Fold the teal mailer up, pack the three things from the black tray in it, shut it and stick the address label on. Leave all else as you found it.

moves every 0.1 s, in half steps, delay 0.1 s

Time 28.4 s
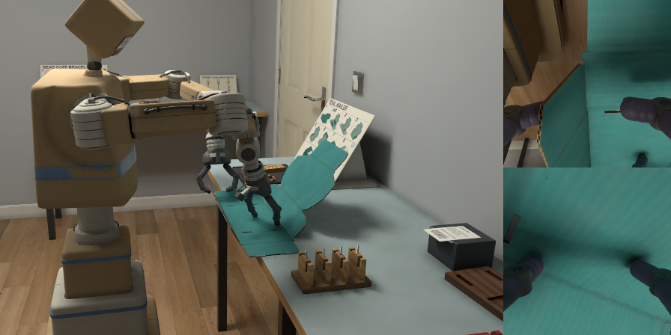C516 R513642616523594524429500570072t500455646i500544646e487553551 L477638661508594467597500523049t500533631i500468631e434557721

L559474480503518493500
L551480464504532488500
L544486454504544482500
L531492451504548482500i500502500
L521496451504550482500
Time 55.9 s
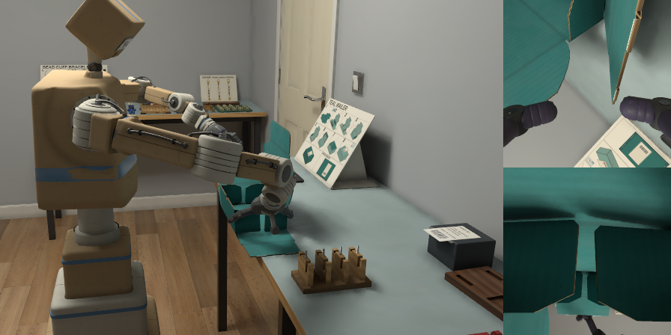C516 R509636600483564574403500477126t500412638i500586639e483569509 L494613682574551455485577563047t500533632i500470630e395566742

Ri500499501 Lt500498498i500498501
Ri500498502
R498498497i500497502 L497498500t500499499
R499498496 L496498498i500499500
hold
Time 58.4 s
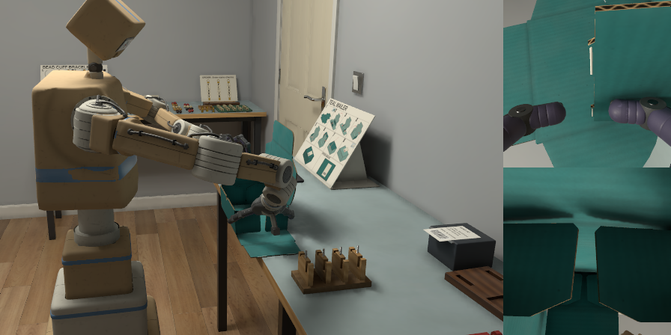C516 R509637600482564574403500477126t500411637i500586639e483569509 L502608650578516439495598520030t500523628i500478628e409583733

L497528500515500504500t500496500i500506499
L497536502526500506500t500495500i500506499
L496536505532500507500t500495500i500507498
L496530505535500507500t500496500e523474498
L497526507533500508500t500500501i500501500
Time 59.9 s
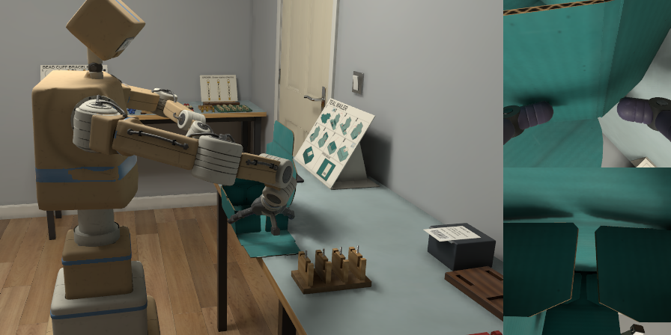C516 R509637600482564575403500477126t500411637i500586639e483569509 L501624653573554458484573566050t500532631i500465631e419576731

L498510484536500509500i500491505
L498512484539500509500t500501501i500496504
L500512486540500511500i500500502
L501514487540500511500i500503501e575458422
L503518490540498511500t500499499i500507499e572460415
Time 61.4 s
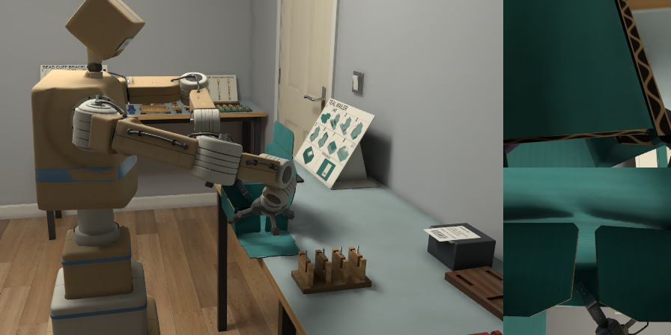C516 R509637599482564575403500477126t500411637i500586639e483569509 L502639651557580519477493597019t500520628i500484627e453556684

L495518506i500497504e501500492
L496508508t500498501i500500501e502492496
L493500505t500494500i500505499
Rt500502502i500499501 L495498503t500491498i500509496
L495500503500500503500t500491497i500512494
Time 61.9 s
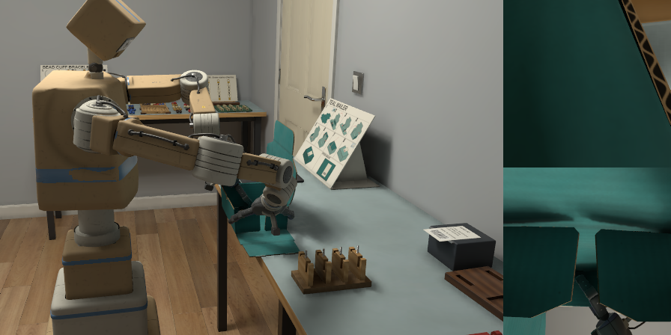C516 R509637600482564575403500477126t500412637i500585640e483569509 L501642652556581520477492597025t500522630i500481631e453555680

Ri500498501 L496500505t500492496i500513493
Rt500503502 L496500505t500490496i500515492
L497500507t500489495i500518490
Rt500502501 L496500508t500487494i500521488
Lt500487493i500523487
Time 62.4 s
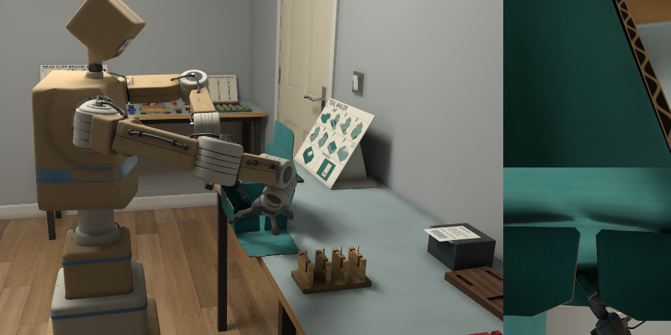C516 R509637600482564575403500477126t500413639i500585640e483569509 L501642653555581520477492597021t500519629i500482630e453555681

L496500505t500487493i500523486
Ri500498501 L497500502t500487493i500520486
Li500513492
Lt500485493i500518491
Ri500498501 Li500518490
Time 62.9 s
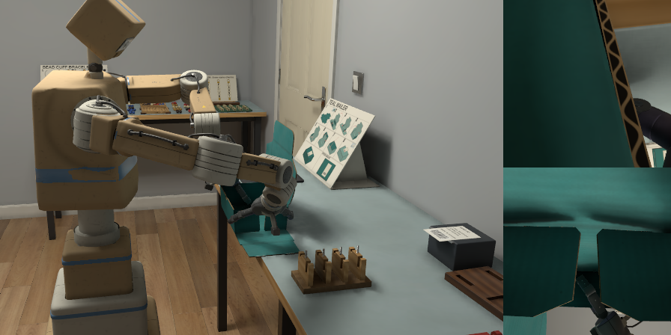C516 R509637599482564575403500477126t500413639i500586639e483569509 L501642654555581520477492597006t500513627i500491626e453555682

Lt500485492i500520489
Rt500501500i500499501 Li500518490
Lt500488493i500515492
R496498505t500499499i500501499 Lt500492495i500510495
R497498507t500496498i500503498 L498502501501500502500t500497499i500504499
R497498507500502500500t500499499i500501499 Lt500501500i500499500
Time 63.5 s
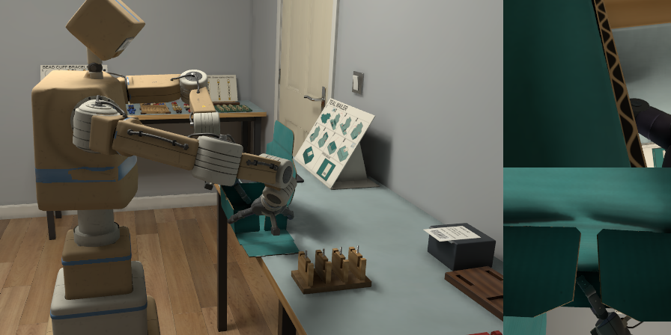C516 R509637600482564575403500477126t500413638i500587639e483569509 L500642654555581520477492597005t500513628i500491628e453555682

R497500507t500497498i500502498 Lt500503500i500497500
R499496498t500495495i500505496 Lt500503500
R507480461498502501500t500495496i500506496
R513462422497508502500i500505497
R511460419486526508500i500501500 Li500498501
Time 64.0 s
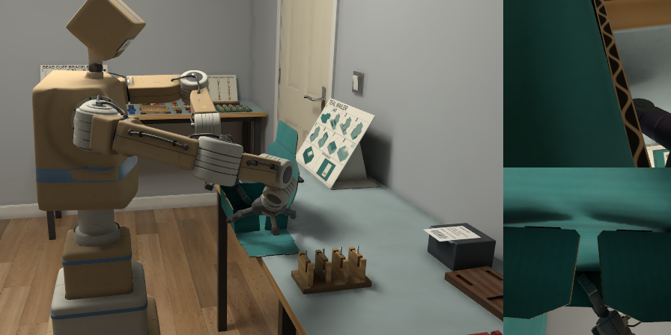C516 R510636598483564575402499478126t500407633i500592635e483568507 L501643654554582520477491597011t500516628i500489628e453555682

R502466437476544515500t500501500 Lt500500501i500497502
R497470451471556518500 L497496502i500497502
R496472456469558519500i500499500
R499472457465562520500 Lt500500501i500498501
R498474462468556518500
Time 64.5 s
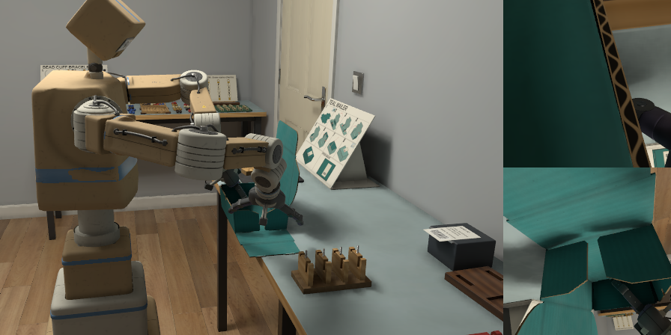C516 R512628580502577564403487518126t500407633i500593634e476561493 L500643654554582520477491597014t500516629i500486630e453555682

R497482475479536512500
hold
R498498501497502502500
hold
hold
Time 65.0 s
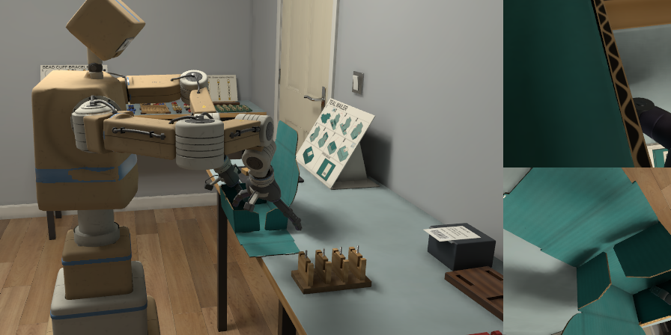C516 R512625574510586550413484546126t500407633i500593634e476556494 L501643654554582520477491597015t500516630i500485630e453555682

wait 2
R497496502 L497498502
R496496505 L498498504
hold
L497496502
hold
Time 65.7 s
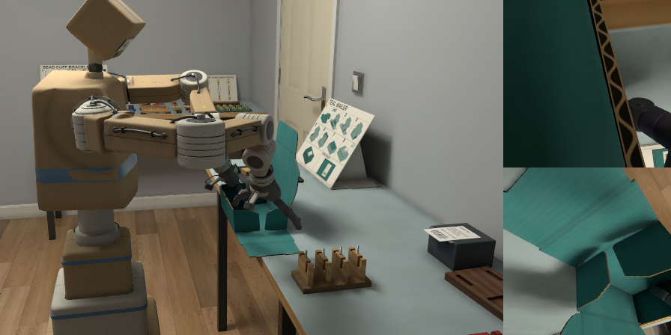C516 R512625575510586549413484546126t500407633i500593634e477556494 L501643654554582520477491597015t500516630i500485630e453555682

hold
Rt500500501i500499501
Rt500505505i500495504
Rt500512509i500488508
Rt500516511i500484511
Rt500514509i500485510
Ri500490506
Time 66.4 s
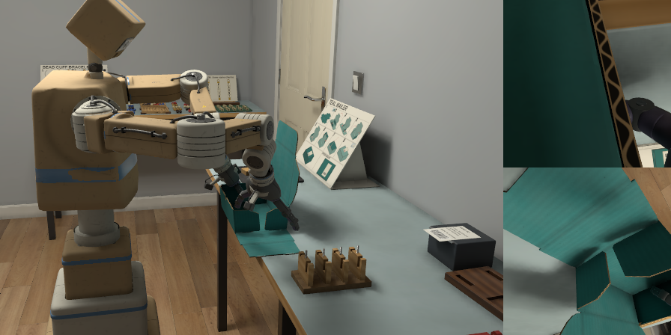C516 R512625575510586549413484546126t500417641i500584641e477556494 L500643654554582520477491597015t500516630i500485630e453555682

hold
hold
hold
R501502502499510498500t500502501i500496502 Lt500498500i500501500
R505508504496520498500t500508502i500487504 Lt500495498i500506497
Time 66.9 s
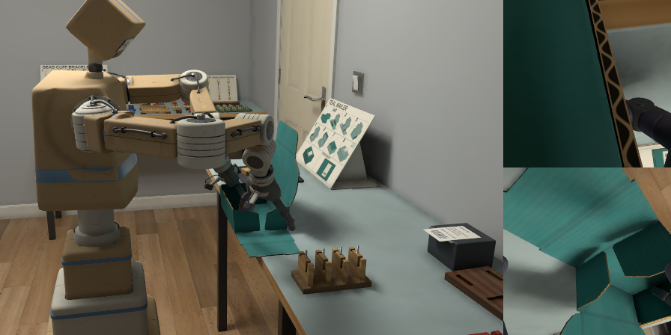C516 R512625575510586549413484546126t500426646i500574647e477556494 L500643654554582520477491597015t500516630i500485630e453555682

R506510505494526499500t500504501i500496502 Lt500495500i500504500
R505508507494526499500t500511503i500483504 Li500504501
R505508507494526499500t500499498i500502497 Lt500501500i500499501
R505510504493526497500t500500498i500498497 Lt500495496i500510494
R505510504493526497500t500498497i500506496 Lt500489492i500519487
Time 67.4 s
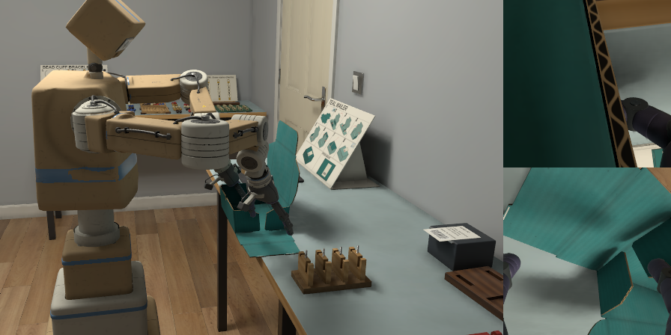C516 R515628576521588542426487566111t500434648i500562650e478557497 L500642654554582520477491597009t500513630i500488630e453555682

R506508505496526498500t500503499i500501498 Lt500485490i500523483
R506508505494526499500t500505499i500497499 Li500521485
R506510505493526497500t500506501i500492501 Lt500484490i500523484
R506510505493526497500t500516502i500476502e516498533
R506510505494526499500t500503500i500496500e516496533
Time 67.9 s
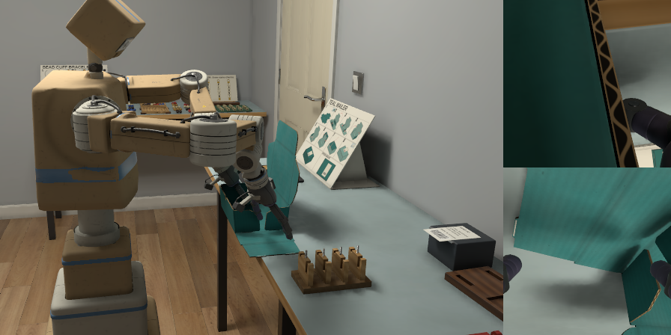C516 R517632576531590531443492582105t500438646i500560647e482558503 L500643654554582520477491597005t500511629i500490629e453555682

R505508504494526499500i500499499e515496538 Lt500485490
R506510505493526497500t500496498i500504498
R506508505493526497500t500501499i500501499
R506508505494526499500t500505500i500497500
R506508505496524498500t500506500i500495500
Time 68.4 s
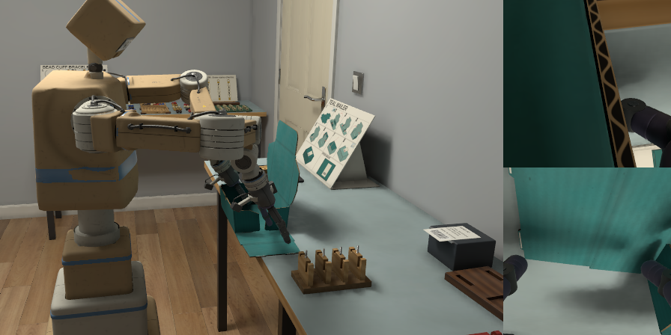C516 R520635577538591518463497593094t500443646i500553647e485557512 L500643654554582520477492597005t500511629i500489629e453555683

R506512505495522496500t500511501i500485500
R502518503496516498500t500503500i500496500
R501524502497510500500t500505500i500493500
R498528501t500501500i500501500
R498528501t500498500i500504500 L498500501499500498500
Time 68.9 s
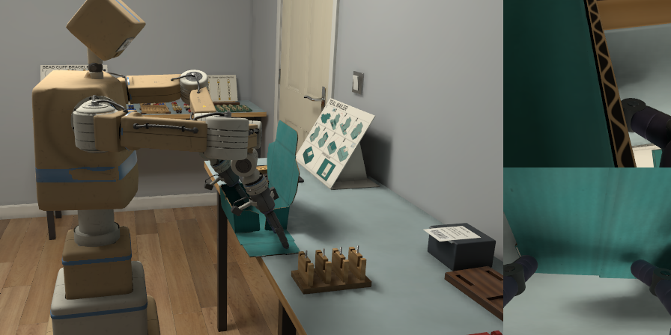C516 R522640577541591510477500597077t500451646i500544647e487559520 L500643654554582520477492597005t500511629i500489629e453555683

R497518502t500495500i500509500 L500504503493502493500
Rt500495500i500510500 L501510504488502486500t500487491i500522484
R497512500498500501500t500494500i500512500 L499510506490502490500t500490494i500517489
Rt500493500i500514500 L501512504t500494497i500512494
Rt500492500i500515500 L500512503500500500500t500498499i500505498
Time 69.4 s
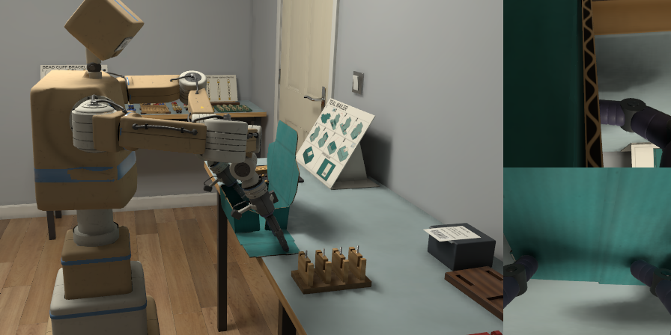C516 R522642578542590510478500597079t500450646i500545646e487561521 L501643654560579514478500598005t500510628i500489629e452556688

Ri500516500 L500512503t500502501i500499501
Rt500495499i500516499 L498512504t500504501i500497501
Rt500495499i500516499 L498510504t500502501i500499501
Ri500516499 Lt500503500i500497500
Lt500503500i500496500
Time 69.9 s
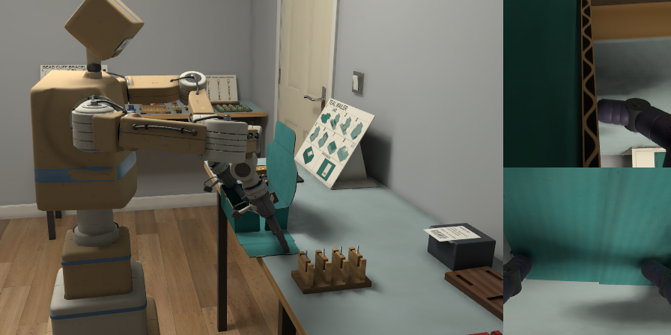C516 R522642578542590510478500597094t500445645i500556646e487561521 L501644654559580513478500597010t500514629i500487629e452557688

Ri500507500 Lt500504501i500495501
Rt500498500i500505500 Li500496501
Rt500503501i500496501 Li500498501
Rt500510501i500485501 Lt500503500i500497500
Rt500518501i500473501 L501500502500500500500t500503500i500497500
Rt500527499i500460498 L502492499500500503500t500505500i500495500
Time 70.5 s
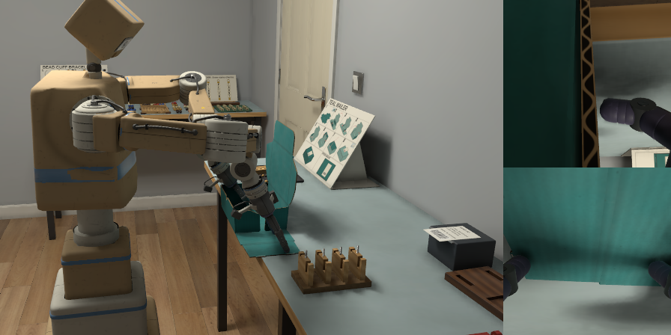C516 R522642578542590510478500598098t500445645i500559646e487561521 L500644654558580513478500597019t500518630i500482630e452557688

Rt500527498i500461497 L503484498499500506500
Rt500515499i500474498 L501478494499500508500t500505500i500495500
Rt500500501i500496500 L498480494499500508500t500504500
Rt500493502i500513503 L498484494500500510500t500505500i500495500
Rt500490502i500518503 L499488496500500510500t500504500i500496500
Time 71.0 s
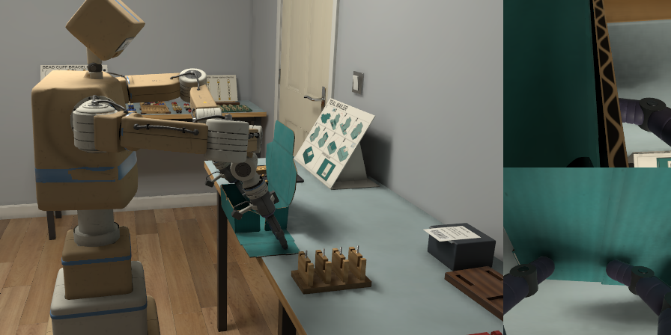C516 R522642577542590509478501597042t500465645i500523644e488561522 L501641653553584512478500597032t500525630i500476630e452554688

Rt500489501i500519502 L498492494503500510500t500504500i500495500
Rt500488501i500519502 L500496493503500510500t500504500i500496500
Rt500488501i500518502 L500496493503500510500t500504500i500496500
Rt500489501i500517502 L498496494503498510500t500504502i500496502
Rt500490500 L498496494503498510500i500496503
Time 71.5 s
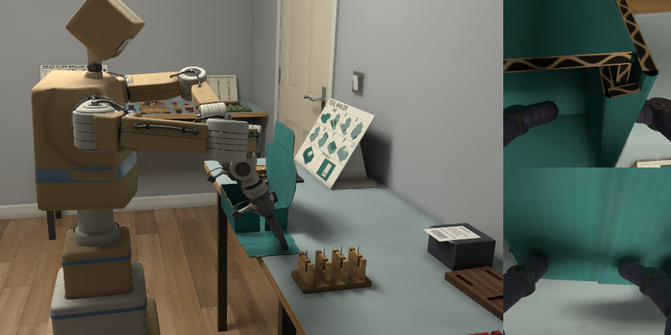C516 R522642578542590509478501597059t500459646i500534646e488561522 L501640652544589514478496597044t500531630i500470630e452552685

Rt500491500i500515501 L500496493503500510500t500505505i500495505
Ri500515501 L501496494501500509500t500503504i500494507
L499496496501500509500t500504506i500495506
L498498494503500510500i500496506
Ri500513501 L498500494504500509500t500503505
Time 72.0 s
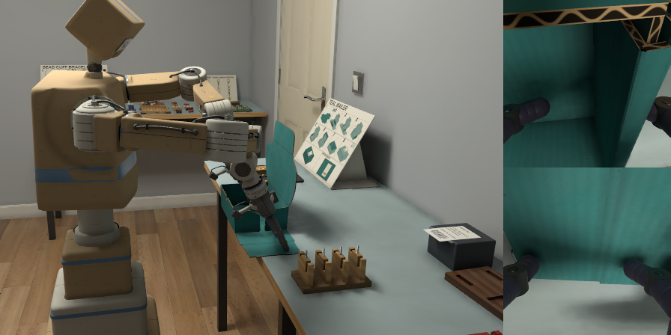C516 R522642578542590510478500597070t500452646i500538646e487561521 L501640651536592516478492597058t500537635i500462638e453552681

Rt500495500 L499506496502500506500
Ri500513501 L499516498
R494506499500500503500 L497522500t500501501
R492476496502500503500i500513501 L498516501501500502500
R488448494507498503500t500499500i500510501e496462473 Lt500501501i500498502
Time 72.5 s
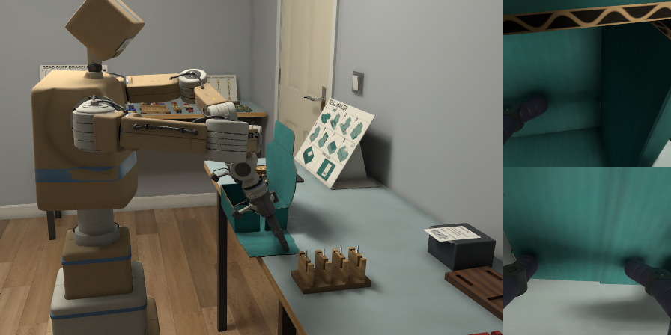C516 R522642577542590510478500598074t500450646i500540646e487561521 L501642649532593517478490597062t500540641i500461640e454553678

R484450487513498505500t500502500i500503500e488468452
R476476480520498508500t500504500e479494432 Lt500501500
R474496477524500510500t500508500i500492500e473510421 Li500496504
R474500477526500509500t500506500i500496500e467518423
R475498479526498509500t500503500i500496500 Li500495504
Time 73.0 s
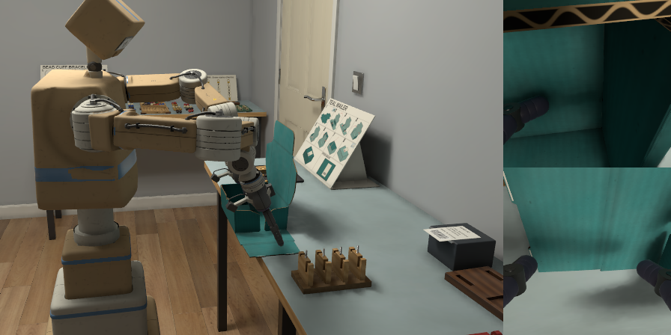C516 R517635573537590522478485596081t500452646i500549647e483557507 L501642649531594516478491597063t500541641i500462640e454553678

R474498477526498509500i500496496
R474498477526498509500 Li500494504
R473500475524498510500t500501499i500495493 L496510505i500494504
R474500477526498509500t500503497i500497495 Li500493504
R474500477526498509500t500505494i500495493
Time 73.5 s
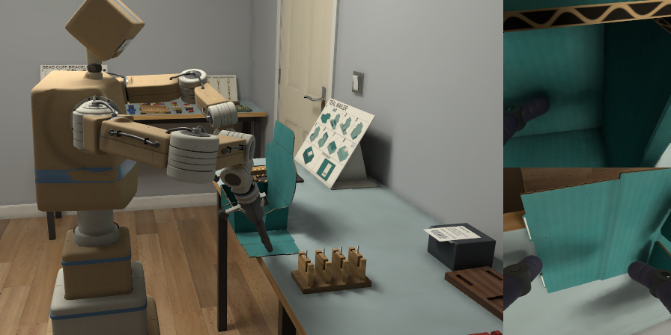C516 R511635568530586542479463590070t500455646i500541643e472562488 L501642649532594516478491597063t500541641i500462641e454553679

R474500477526498509500t500505493 Li500492503
R474500477526498509500t500505493i500495493
R474502477525498507500t500504494 Li500491503
R474502477526498509500t500503496i500496495
R474500477526498509500t500502497i500497497 Li500490503
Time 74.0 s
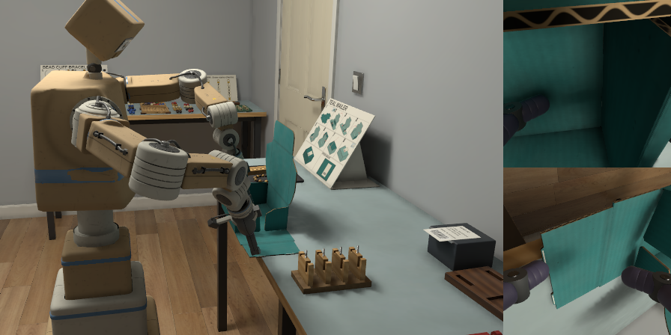C516 R504635562523576561481442579055t500463637i500534633e459565476 L501642649532594515478491597063t500541641i500462642e454553679

R475500479523500508500t500502497
R484500487515500504500t500503496 Li500489503
Rt500504496
R498498501t500502501i500496499
Rt500504501i500492497 Li500489502
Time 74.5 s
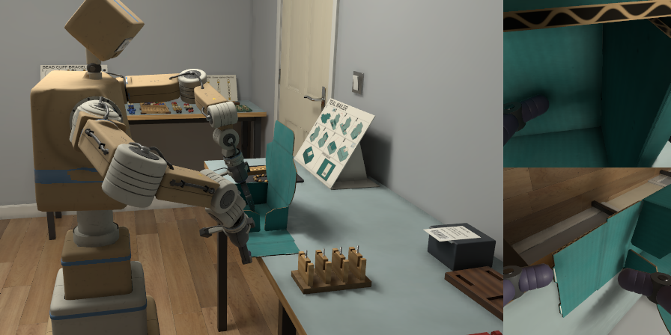C516 R500636558519567572484429569048t500467631i500531631e451566471 L501642649532594515478491597063t500541641i500461642e454553679

R498500501t500500501i500499500 Li500488502
R498520504t500501498i500503501
R497540510
R499546516i500503501 Li500488503
R501540522500500500500
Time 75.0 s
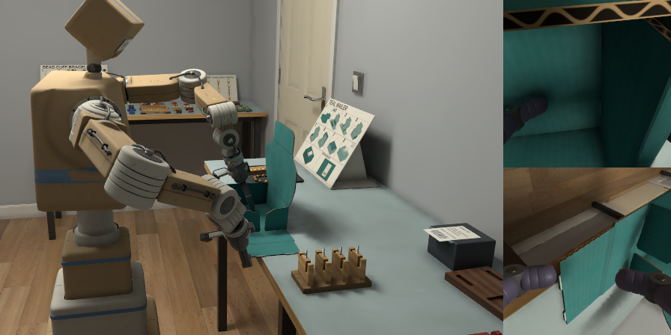C516 R499640559519566572484429569044t500469631i500529630e452567472 L501642649532594516478491597064t500541641i500460641e454553679

R504526534
R508510543
R510490542 Li500487503
R509472533e519492513
R507450520502502499500e507482503
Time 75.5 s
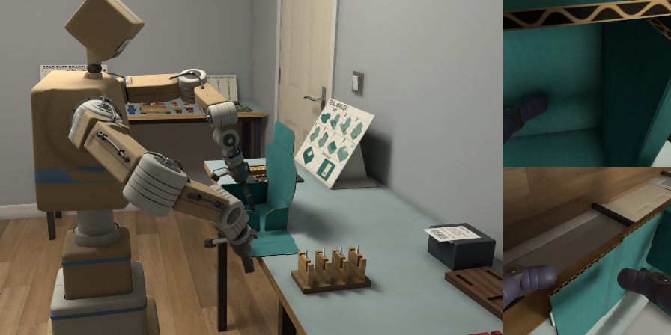C516 R501646567518566573484429569045t500469630i500530631e459572477 L501642649532594516478491597064t500541641i500460641e454553679

R506432513503502498500e498474494
R509426513505506497500 Li500486503
R515428521508508494500
R516432530514508495500t500500499
R518434536519508496500t500501499
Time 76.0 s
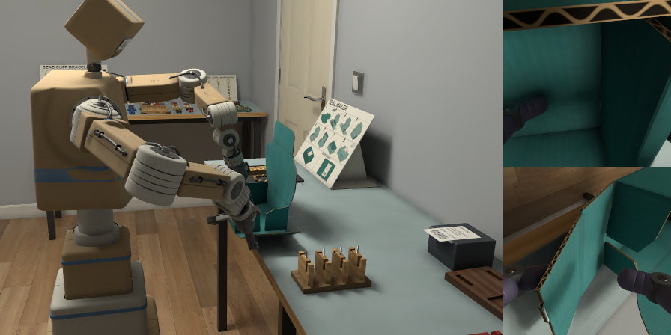C516 R504631572523563574485427567046t500468631i500530631e459567476 L501642649532594516478491597064t500541641i500460641e454553679

R521440539523510498500
R520442545528510498500t500500501i500499500
R518448549528510498500t500502500i500495498 Li500485503
R517452554528512498500t500505499i500491497
R513460560529512499500t500508498i500488496
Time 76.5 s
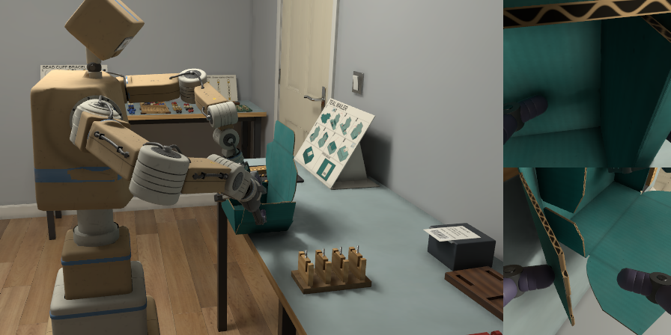C516 R511614584532544584489414550044t500468630i500528630e462568478 L501642649532594516478491597064t500541641i500460641e454553679

R509466565529512499500t500503499i500496499
R504474568530514501500t500501501i500504503
R500482566530514501500t500499501i500503503e527540538
R497492554526510501500t500501500i500499501 Li500485503
R495502538521506502500t500504498i500491497
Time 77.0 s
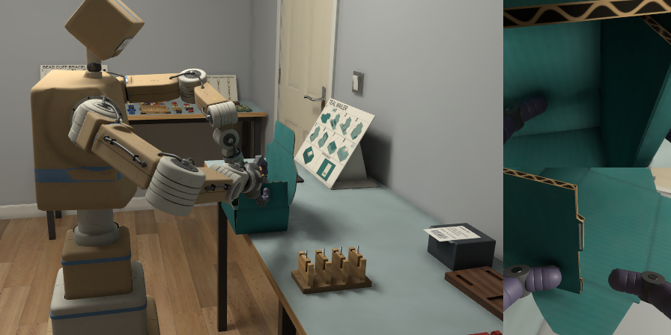C516 R513607599540525588494405529035t500473630i500524630e467576485 L501642650532594516478491597065t500541641i500460642e454553679

R496512522t500509497i500485494
R497520510502502499500t500509497i500486494
R497528502488500496500t500511497i500485494
R497536500477500495500t500499502i500509505 Li500484502
R499534496468500493500t500494504
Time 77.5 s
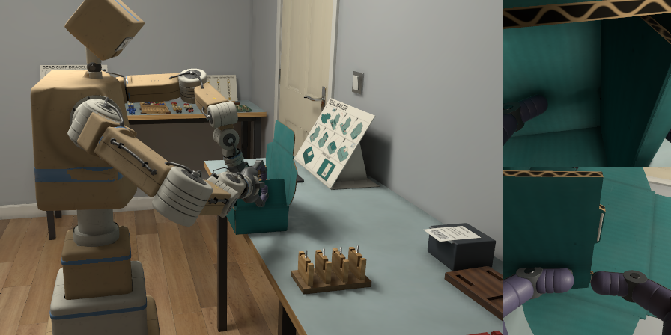C516 R513611604543520588495403524009t500484626i500509624e469581490 L501642649532594516478491597064t500541641i500460642e454553679

R501532494464500491500t500489506i500516506
R499526496467500492500t500490505
R499522496471500494500t500491504i500506501
R498516497478500496500t500491503i500506501
R499512498483500497500t500492502i500506501 Li500484502
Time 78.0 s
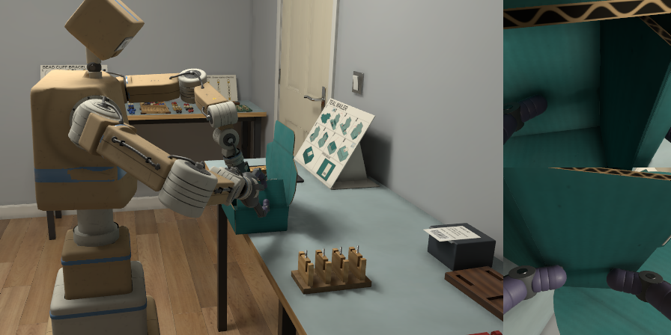C516 R513619602545539580488414549031t500475631i500523630e471578491 L501642650532594516478491597065t500541641i500460642e454553679

R498510501486500498500t500492502i500507501
R498508501486500498500t500490502i500504501
R497508500486500498500t500496500i500502500
R498508501486500498500t500500499i500502502
R495510503480500497500t500504498i500503502 Li500484502
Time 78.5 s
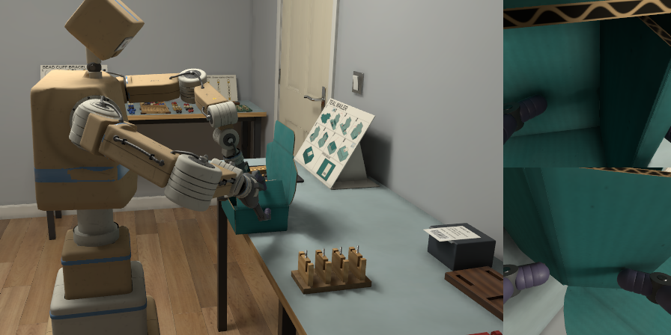C516 R513622601546548575486421560052t500462634i500531630e474576493 L501642650532594516478491597065t500541641i500460642e454553679

R495508506475500496500t500502501i500505505
R494510512468500493500t500501501e536468548
R493510515464500491500t500499502i500504505
R493510515461500491500i500504504
R495512513460502492500 Li500483502
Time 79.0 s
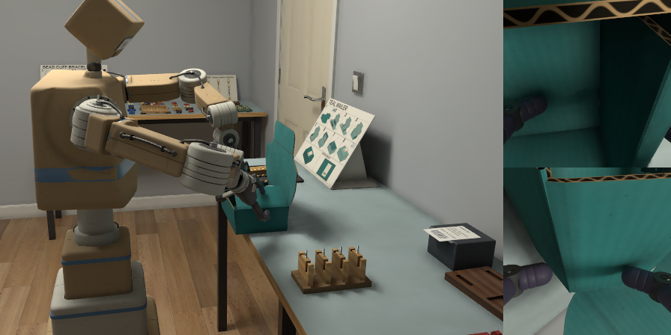C516 R512626602549561562482437576053t500465634i500535635e480570502 L501642650532594516478491597065t500541641i500460642e454553679

R498514514460502492500i500502501
R498518514460502492500t500501499i500499500
R497520510460502492500t500504497i500495499
R500522507461500493500t500507497i500490498e511474605
R502522503465500495500t500512495i500480494e503478591
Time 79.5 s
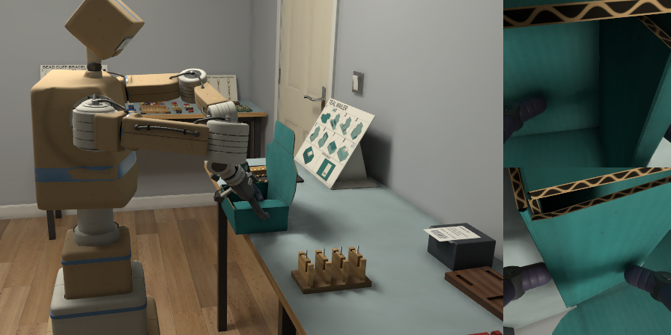C516 R512631604554574539478467592054t500466633i500536636e488562527 L501642650532594515478491597065t500541641i500459642e454553679

R501524502469500498500t500517493i500471489e500480579 Li500484502
R500528500472502498500t500518493i500471488e496478577
R498532501472500498500t500517493i500481488e491478577
R495534503470500496500t500521494i500487492e484484585
R493532505470500496500t500513497i500497498e481490584
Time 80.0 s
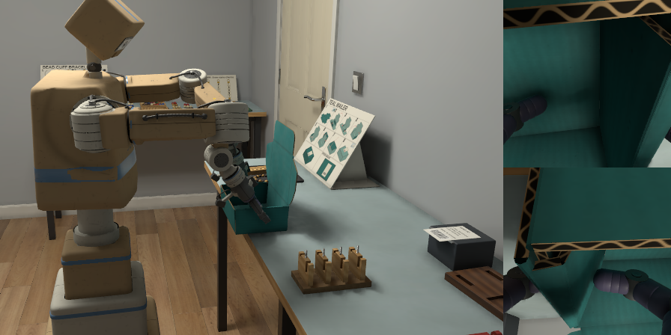C516 R513637602557580518477495597017t500477628i500510627e488556546 L501642650532594516478491597065t500541641i500460642e454553679

R494526502482502498500t500504500i500498502e486496556
R496522501t500496499i500501503e494500526
R497516500498500501500t500497499i500500503
R498510497t500504500i500503503
R498504494t500508501i500499501 Li500485502
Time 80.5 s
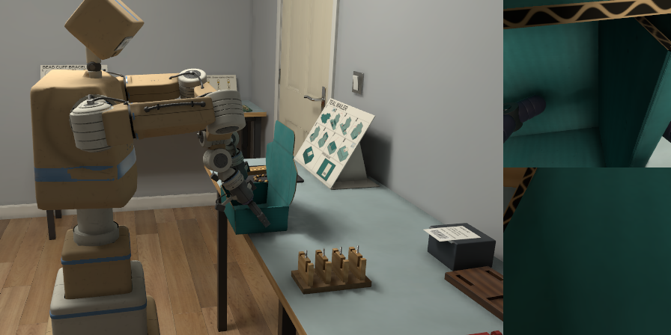C516 R513641603559581507478508597025t500474628i500515628e485553557 L501642650532594515478491597066t500541641i500459642e454553679

R499502491t500510499i500493498
R500504493t500513496i500483492
R500504493500500503500t500517492i500475484
R500506493t500517491i500473482 Li500486502
hold
